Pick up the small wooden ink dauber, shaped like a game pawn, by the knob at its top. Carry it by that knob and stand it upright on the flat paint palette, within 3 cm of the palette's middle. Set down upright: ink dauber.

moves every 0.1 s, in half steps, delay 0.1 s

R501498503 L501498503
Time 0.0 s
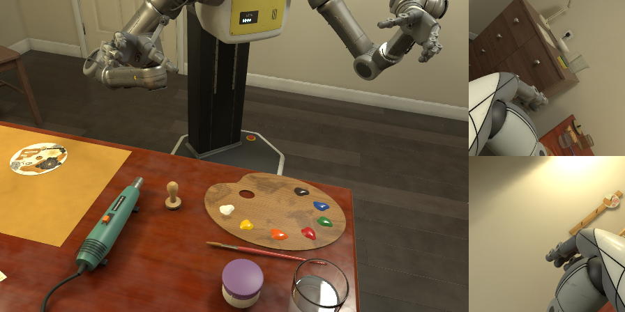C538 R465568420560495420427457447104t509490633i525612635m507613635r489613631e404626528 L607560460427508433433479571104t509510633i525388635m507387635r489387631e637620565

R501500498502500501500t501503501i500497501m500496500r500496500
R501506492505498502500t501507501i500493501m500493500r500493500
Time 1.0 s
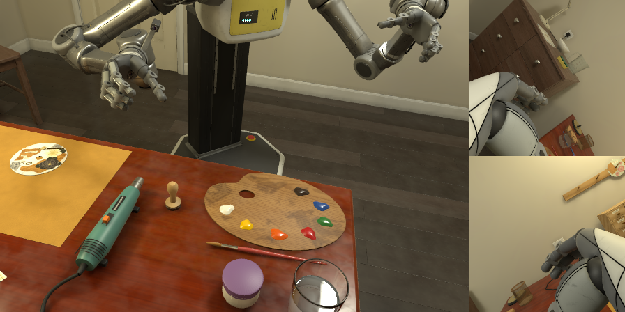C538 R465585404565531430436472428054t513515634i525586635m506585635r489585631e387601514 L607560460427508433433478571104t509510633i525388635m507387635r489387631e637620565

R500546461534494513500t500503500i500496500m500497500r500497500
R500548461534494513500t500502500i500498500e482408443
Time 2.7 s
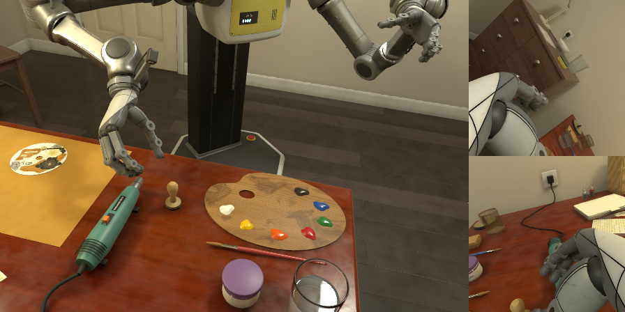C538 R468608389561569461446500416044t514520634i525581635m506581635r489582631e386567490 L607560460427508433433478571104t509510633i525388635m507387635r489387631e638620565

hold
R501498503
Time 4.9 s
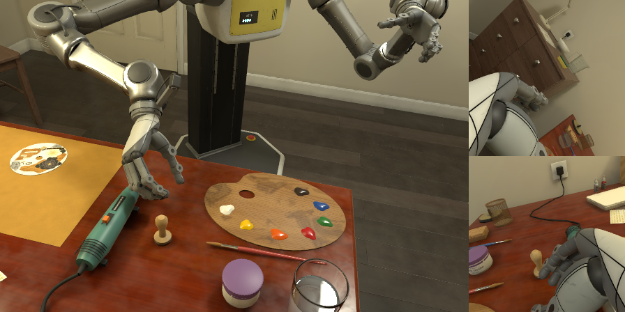C538 R479615381561569461446500416034t514526634i524576635m506576635r489576631e395577479 L607560460427508433433478571104t509510633i525388635m507387635r489387631e638620565

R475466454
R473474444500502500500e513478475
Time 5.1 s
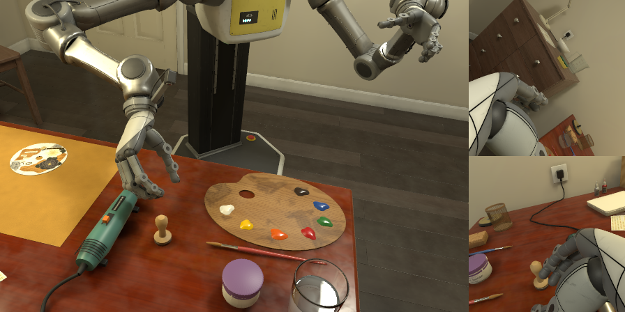C538 R477612376561569461446500416034t514526634i524576635m506576635r489576631e395574478 L607560460427508433433478571104t509510633i525388635m507387635r489387631e638620565

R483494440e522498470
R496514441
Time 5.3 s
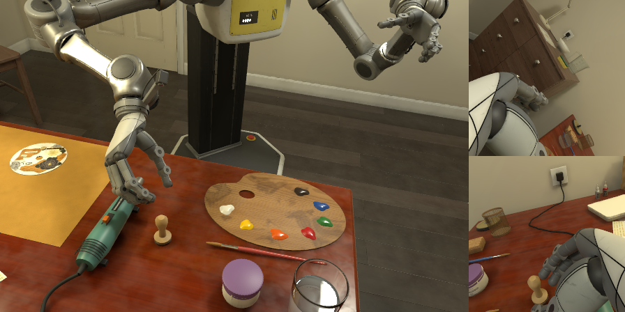C538 R475611369561569461446500416034t514526634i524576635m506576635r489576631e397573475 L607560460427508433433478571104t509510633i525388635m507387635r489387631e638620565

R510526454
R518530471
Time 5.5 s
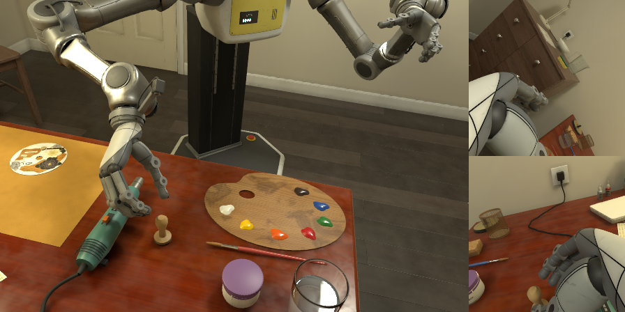C538 R475614364561569461446500416034t514526634i524576635m506576635r489576631e400577472 L607561460427508433433478571104t509510633i525388635m507387635r489387631e638620565

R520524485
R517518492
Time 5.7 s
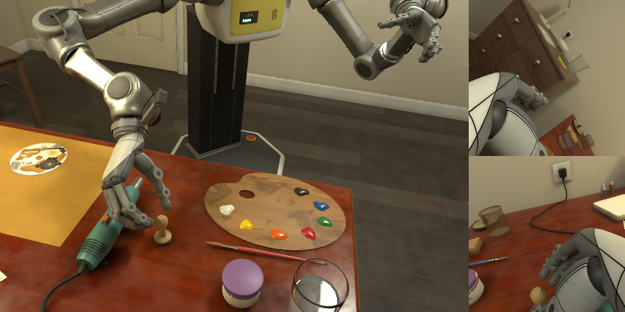C538 R477617362561569461446500416034t514526634i524576635m506576635r489576631e402580471 L607560460427508433433478571104t509510633i525388635m507387635r489387631e638620565

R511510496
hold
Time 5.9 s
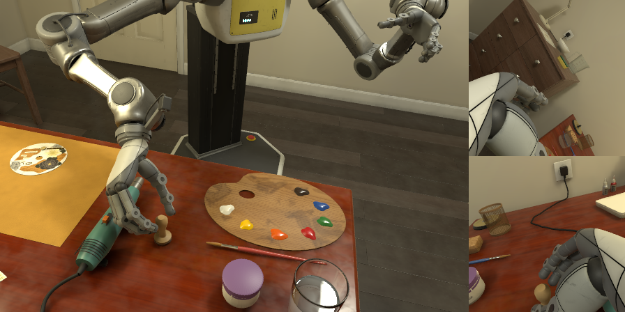C538 R478619361561569461446500416034t514526634i524576635m506576635r489576631e404582470 L607560460427508433433478571104t509510633i525388635m507387635r489387631e638620565

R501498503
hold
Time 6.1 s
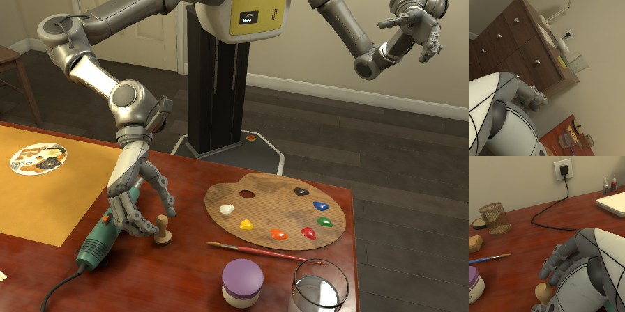C538 R479619361560569461446500416034t514526634i524576635m506576635r489576631e404583470 L607560460427508433433478571104t509510633i525388635m507387635r489387631e638620565

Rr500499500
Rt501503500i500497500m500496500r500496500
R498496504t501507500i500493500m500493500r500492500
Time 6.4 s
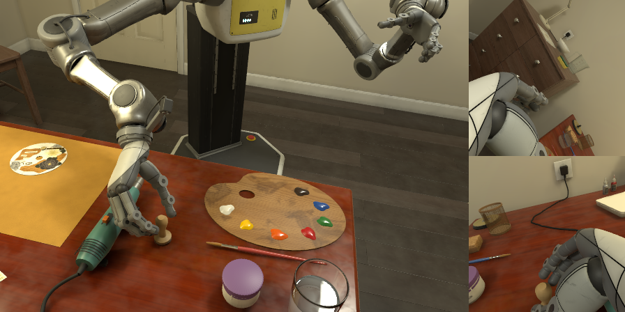C538 R479619361561569461446500416034t514526634i524576635m506575635r489576631e404583470 L607560460427508433433478571104t509510633i525388635m507387635r489387631e638620565

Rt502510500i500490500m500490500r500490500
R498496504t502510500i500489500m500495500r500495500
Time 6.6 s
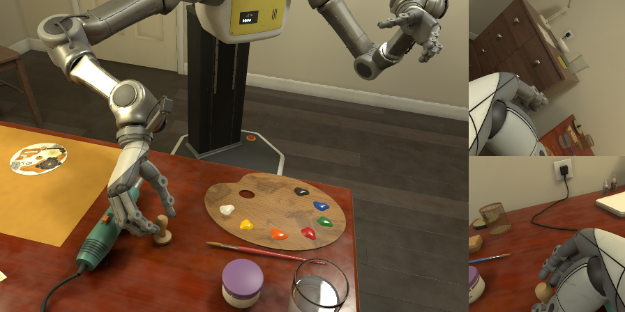C538 R478619361560569461446500416025t515530634i525571635m506570635r489571631e404583470 L607560460427508433433478571104t509510633i525388635m507387635r489387631e638620565

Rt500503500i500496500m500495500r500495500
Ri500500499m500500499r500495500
